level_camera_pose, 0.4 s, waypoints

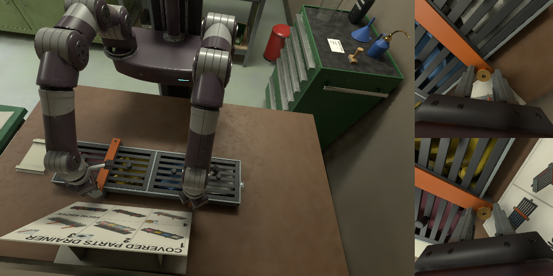R -333 740 234, -1 100 -1, 55 0 -83, 38. L 10 740 202, 0 100 -1, 53 0 -85, 38. Base. Camera 812, 7 85 53, 100 -8 0
R417685309499600499555500417038 L503685300500600499553500415038 B500500500

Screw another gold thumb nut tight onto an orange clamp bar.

R417685309499600499600501492038 L502685300500600500599500488038
